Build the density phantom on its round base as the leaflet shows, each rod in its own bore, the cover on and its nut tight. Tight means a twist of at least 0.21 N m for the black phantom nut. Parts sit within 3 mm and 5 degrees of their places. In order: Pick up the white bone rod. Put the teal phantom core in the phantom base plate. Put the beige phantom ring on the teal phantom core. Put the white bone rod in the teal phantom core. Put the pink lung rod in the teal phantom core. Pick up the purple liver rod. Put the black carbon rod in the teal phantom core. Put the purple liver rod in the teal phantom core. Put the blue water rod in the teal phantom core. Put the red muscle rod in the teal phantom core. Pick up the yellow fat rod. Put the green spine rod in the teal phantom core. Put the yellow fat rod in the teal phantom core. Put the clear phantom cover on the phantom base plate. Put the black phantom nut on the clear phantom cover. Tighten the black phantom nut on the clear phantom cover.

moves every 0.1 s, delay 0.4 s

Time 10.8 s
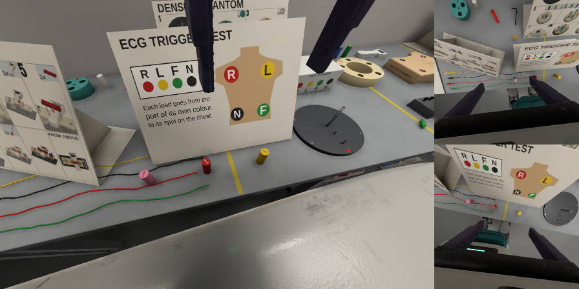C555 R514525292500600500596500528128e587474286 L439510305500600500596500528128e416467237 E484555

hold
R500498500 L500498500
R500493500e500493500 L500493500e500493500
R500486500e500484500 L500486500e500484500
R500479500e500479500 L500479500e500479500
R500475500e499478500 L500474500e501479501
R500474500e499478500 L500474500e502479502
R500477500e499479500 L500478500e501479501
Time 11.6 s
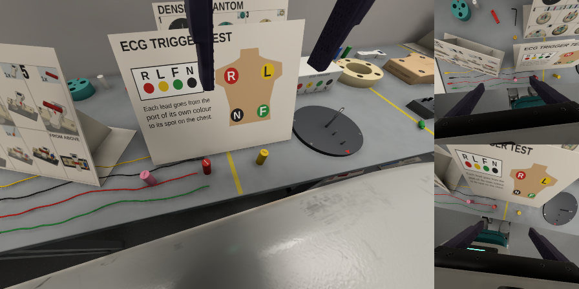C555 R514524292500600500596500528128e586474286 L439510305500600500596500528128e416467237 E484555

R500479500e500479500 L500480500e500480500
R500481500e500480500 L500481500e500480500
R500481500e500480500 L500481500e500480500
R500480500e500480500 L500480500e500480500
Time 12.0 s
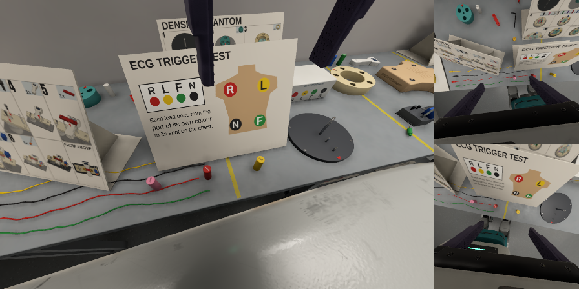C555 R514523292500600500596500528128e586474286 L439508305500600500596500528128e417467238 E484555

R500480500e500480500 L500480500e500480500
R500481500e500480500 L500480500e500480500
R500481500e500480500 L500481500e499480500
R500484500e501480501 L500484500e498480499
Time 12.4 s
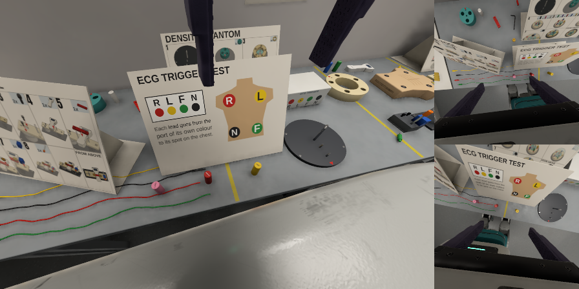C555 R514523292500600500596500528128e586474286 L439509305500600500596500528128e417467238 E484555

R500491500e502486501 L500491500e498484498
hold
hold
hold
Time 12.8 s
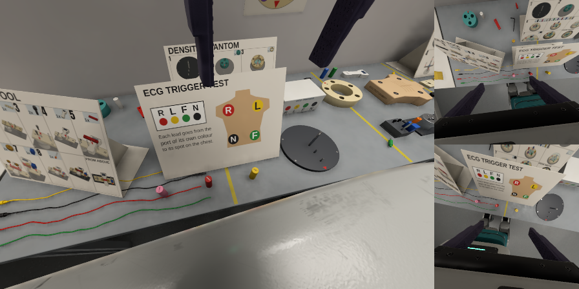C555 R514524292500600500596500528128e586474286 L439509305500600500596500528128e416467238 E484555

hold
hold
E507494
E526478
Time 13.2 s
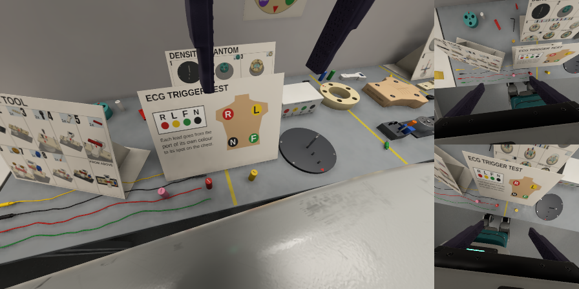C555 R514525292500600500596500528128e587474286 L439510305500600500596500528128e416467237 E484555

E550457
E563446
E555453
hold
hold
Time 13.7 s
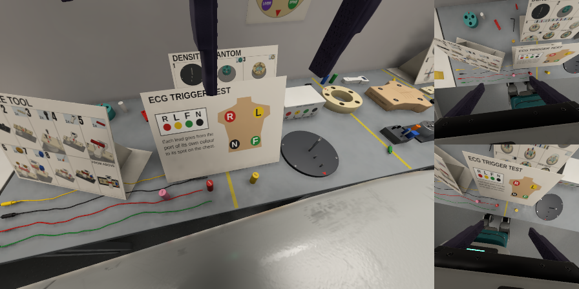C552 R517526291500600500597500523128e589475280 L443511308500600500597500523128e416467241 E487552

hold
hold
hold
hold
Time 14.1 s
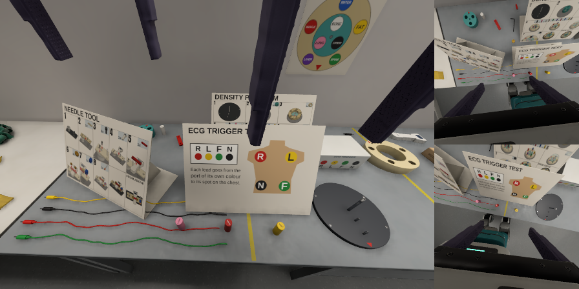C541 R529529284500600500600500501128e597478258 L460515316500600500600500502128e420471257 E499542

hold
B500500497
B499500490
B498500479
B498500467
R501500499 L501500500 B497500457
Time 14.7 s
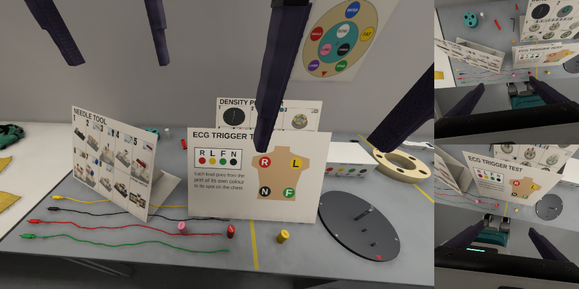C541 R529529284500600500600500501128e598479257 L461515316500600500600500501128e421471258 E500541

B497500448
L501500500 B496500439
B495500432
B495501428
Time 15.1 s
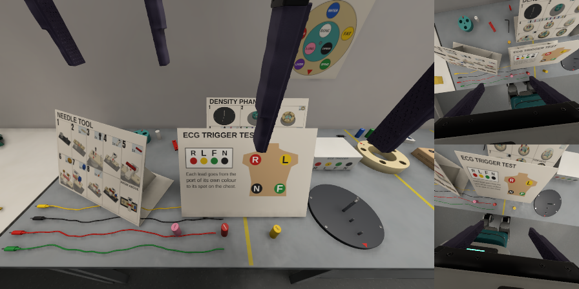C541 R529529283500600500600500501128e598479257 L461515316500600500600500501128e421471258 E500541

L501499500 B495501424
R500500500 B495500422
B495500422
B495500424
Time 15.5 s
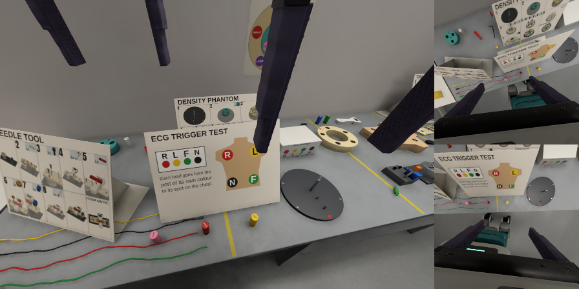C541 R529529283500600500600500501128e598479257 L461515316500600500600500501128e421471258 E500541

B495501426
B495501431
B495500438
B496500446
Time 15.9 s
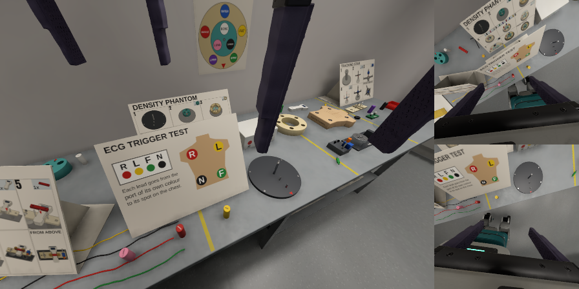C541 R530529283500600500600500501128e598479257 L461515316500600500600500501128e421471258 E500541

B497500454
L499501500 B498500464
B498500475
R499499500 L499500500 B499500486
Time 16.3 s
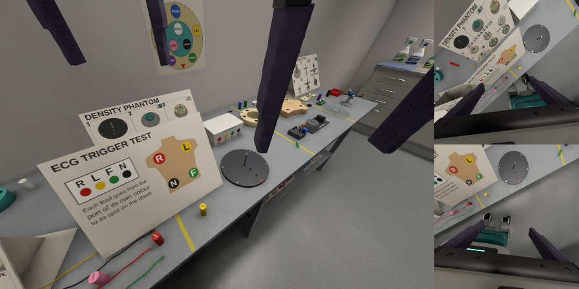C541 R530529283500600500600500501128e598479257 L461515316500600500600500501128e421471258 E500541

R499499500 L498499499
hold
hold
hold
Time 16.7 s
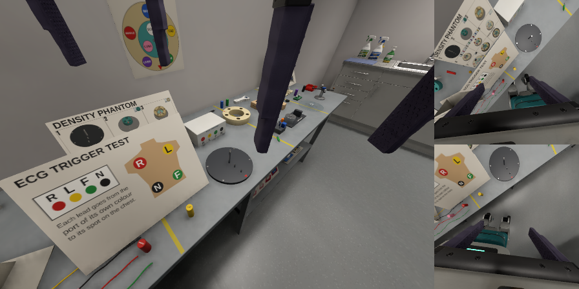C541 R529529283500600500600500501128e598479257 L461515316500600500600500501128e421471258 E500541

L501500500
hold
hold
hold
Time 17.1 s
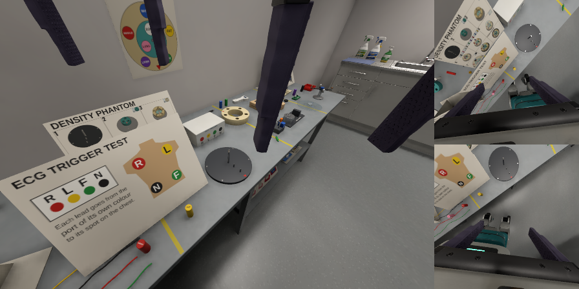C541 R529529283500600500600500501128e598479257 L461515316500600500600500501128e420471258 E500541

L488507501500500500460e485506503
L474514503500500500460e469514507
L461521505500500500460e458522509
L454525505e456525505
L452526505500500500460e460523499
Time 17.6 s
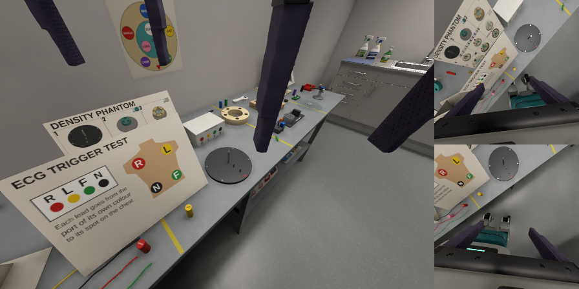C541 R529529283500600500600500501128e597479257 L459516316500600500600500500128e418472258 E500541

L453525505500500500460e466520494
L453526506500500500467
L452526506e469526497
L451526505
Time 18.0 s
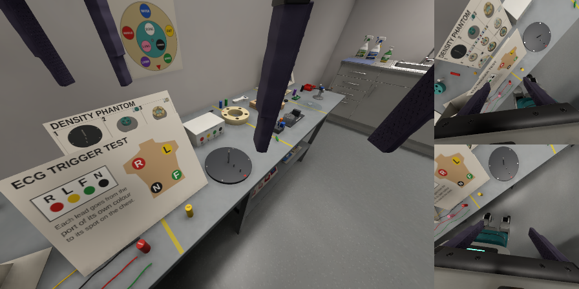C541 R529529283500600500600500501128e598479257 L441526318500600500600500501076e400482260 E500541

L452526505
L452526506
L452526506
L452526506
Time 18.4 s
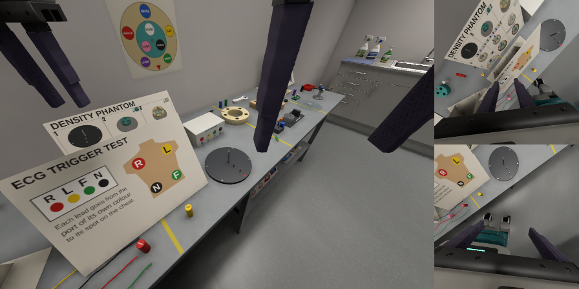C541 R529529283500600500600500501128e598479257 L420537321501600500600499500043e386493257 E500541

L453526505
L454525504500498501500
L455524503500495502500
L458523500501489502500
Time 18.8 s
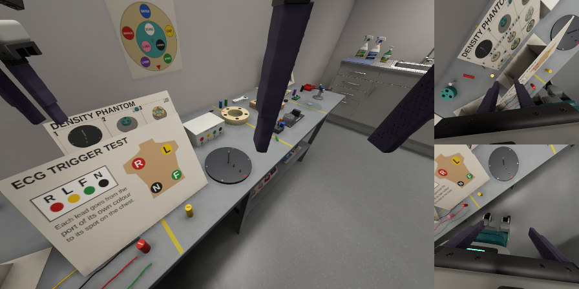C541 R529529283500600500600500501128e598479257 L399549323501600500600499500043e377503254 E500541

L461522496502484502500
L464520494502481503500e488521487
L466518494502481503500
L467517494502481503500
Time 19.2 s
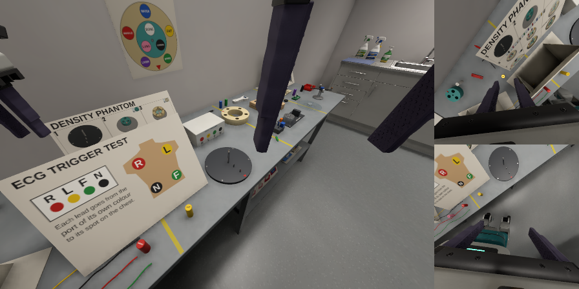C541 R529529283500600500600500501128e598479257 L379560324500600500600500509043e372511251 E500541

L467517494502481503500
L467518494502482502500
L467518494502482502500
L467517494502481502500
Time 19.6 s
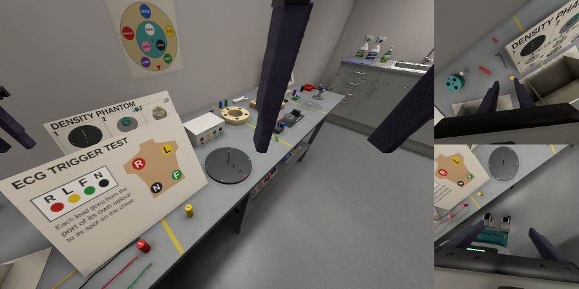C541 R529529283500600500600500501128e598479257 L364568321496600503593503537043e368519247 E500541

L468517494502481503500
L468518493502482503500
L467517494502482502500
L467517493502482502500e498512497
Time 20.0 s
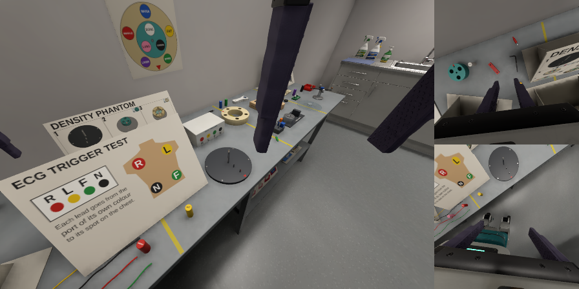C541 R529529283500600500600500501128e598479257 L350576319492600504579504561043e366524243 E500541

L467518493502482503500
L467518493502481503500
L467517494502481503500
L467517494502482503500
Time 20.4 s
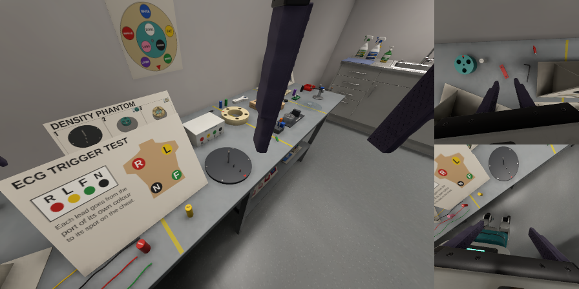C541 R529529283500600500600500501128e598479257 L335583316488599504559504581043e364528242 E500541

L467517494503482502500
L467518493503481502500
L468519493502482503500
L472523495501484503500
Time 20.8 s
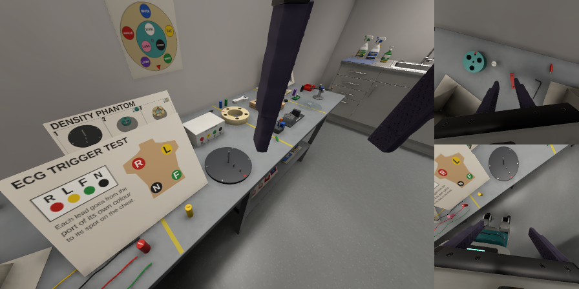C541 R529529283500600500600500501128e598479257 L321591312484599502533504594043e365530244 E500541

L477527496502486502500
L486526497501492501500
L494522499
L499512501
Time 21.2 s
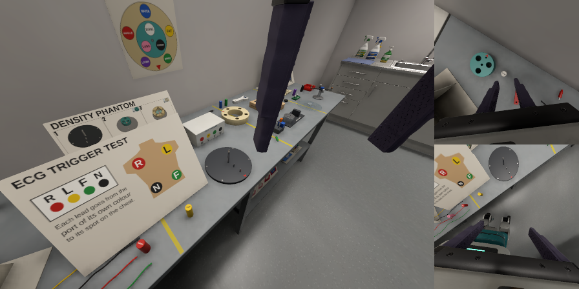C541 R529529283500600500600500501128e598479257 L308600310481598500507501600043e366531250 E500541

L499503500501500501500
hold
L500500500500500500500
hold
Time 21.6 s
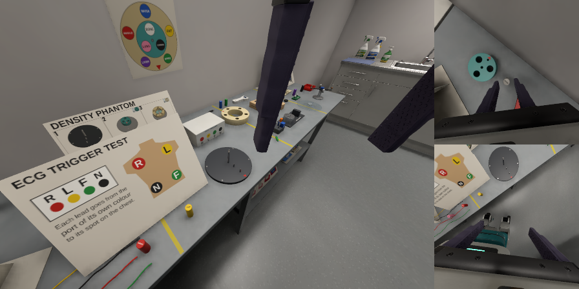C541 R529529283500600500600500501128e598479257 L304609309480598499500501600043e367535254 E500541

hold
hold
hold
L500510499
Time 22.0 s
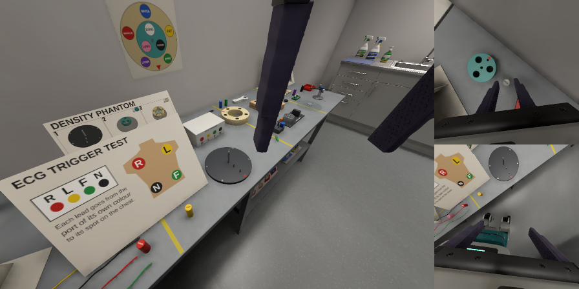C541 R529529283500600500600500501128e598479257 L304609309479598500500500600043e367535253 E500541

L500519498
L500521499
L500517500
L500510500
hold
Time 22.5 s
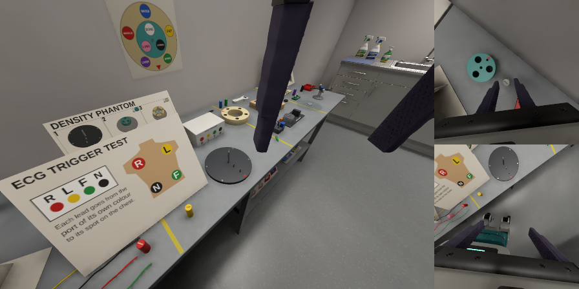C541 R529529283500600500600500501128e598479257 L304612309479598500500500600043e367536253 E500541

L500500500
hold
hold
L500500500500500500467
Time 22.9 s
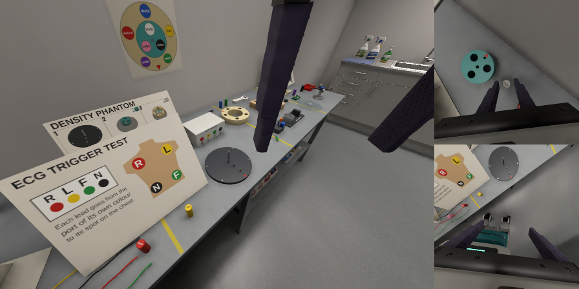C541 R529529283500600500600500501128e598479257 L304618308479598500500500600043e367538254 E500541

hold
hold
hold
hold
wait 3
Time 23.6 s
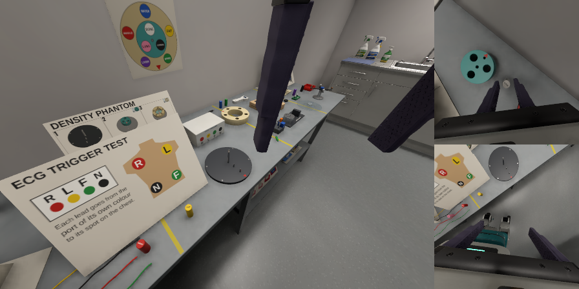C541 R529529283500600500600500501128e598479257 L304618308479598500500500600022e367538254 E500541

L500487500
L500471500
L500457500
L502450500
L508448500
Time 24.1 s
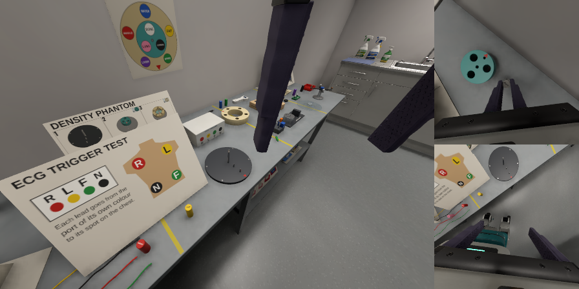C541 R529529283500600500600500501128e598479257 L304616308479598500500500600021e367537253 E500541

L515451500
L526456500
L537462501
L542466502499501500500
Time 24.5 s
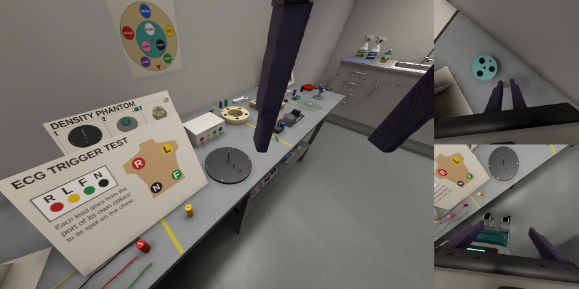C541 R529529283500600500600500501128e598479257 L305595309479598500500500600021e366531250 E500541

L544469502
L546470502
L546470501
L546470500500501499500
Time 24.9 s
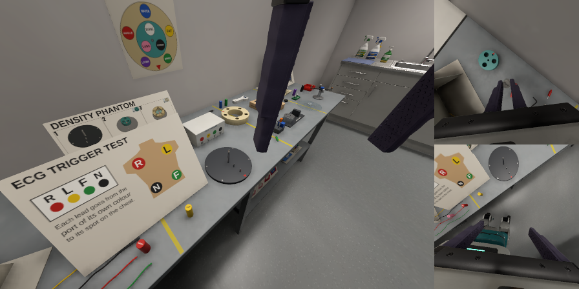C541 R529529283500600500600500501128e598479257 L319578309478598500500500600021e365528242 E500541

L547471499e502488499
L547474497499502499500
L547475494499502499500e503484498
L547477491499503498500e504478493
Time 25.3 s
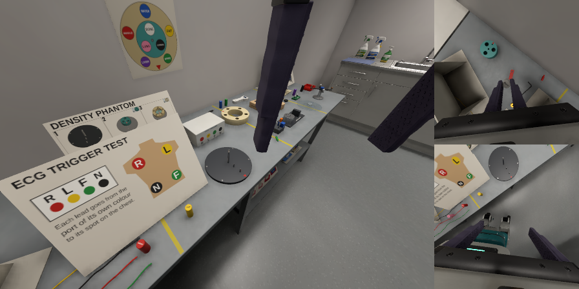C541 R529529283500600500600500501128e598479257 L338565310478598501501500600021e364527240 E500541

L548477488499503498500e506472491
L549478486499503499500e507472491
L549479486499503499500e509472494
L549480486499503499500e510473495
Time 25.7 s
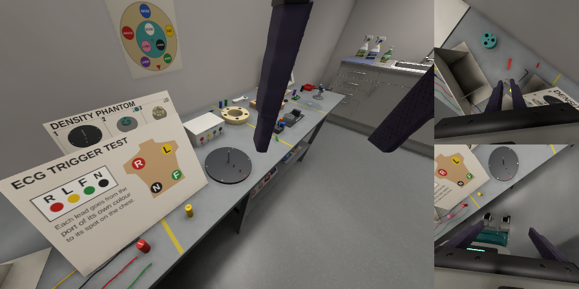C541 R529529283500600500600500501128e598479257 L358554307478598501505500600021e366520239 E500541

L549480486499503499500e511475497
L548483486499505498500e510479500
L546488487499507498500
L540500490499512499500e503496505
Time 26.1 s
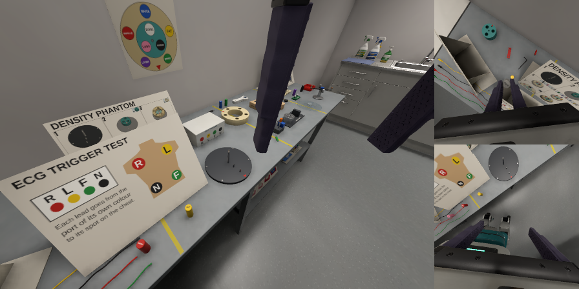C541 R529529283500600500600500501128e598479257 L379544301478598502509500600021e369508236 E500541

L534512493499516499500e497508509
L530518495499518498500e494514510
L529519495499519499500e495514511
L528519495500519499500e496514511
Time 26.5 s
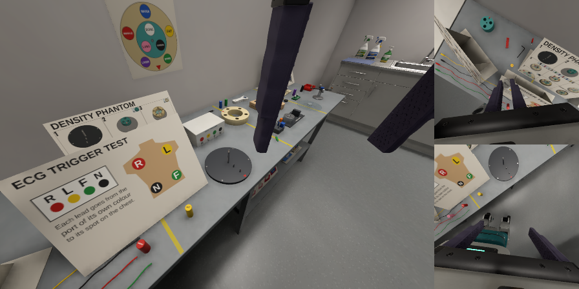C541 R529529283500600500600500501128e598479257 L398539296478598505520500598021e372502236 E500541

L527519495500519499500e498510509
L527519495499519499500
L527518495499518499500
L526517495500517499500
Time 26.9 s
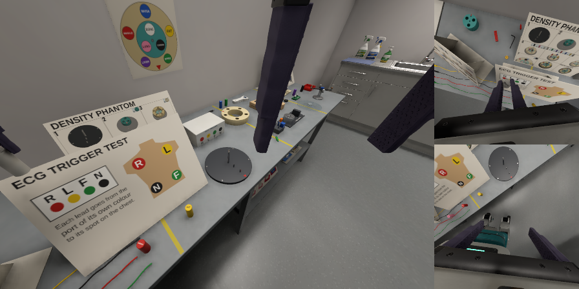C541 R529529283500600500600500501128e598479257 L410547294481598510547500588021e370507241 E500541

L524516495500517499500
L519513496499514499500
L513509497499509500500
L507504499500504500500
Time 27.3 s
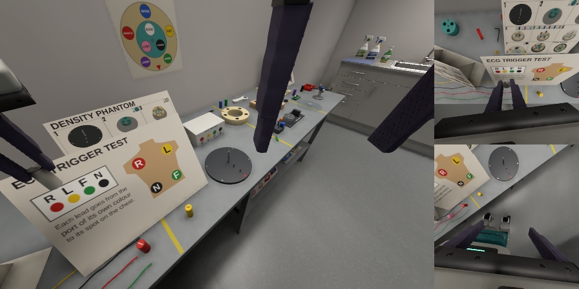C541 R529529283500600500600500501128e598479257 L422555292484598514569500573021e371508244 E500541

hold
hold
L500500500
B499500503
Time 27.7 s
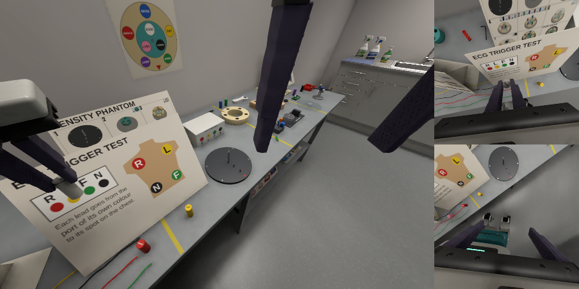C541 R529529283500600500600500501128e598479257 L428559291487598516579501562021e372507246 E500541

B497500510
B494500518
B492500526
L499500499 B489500533
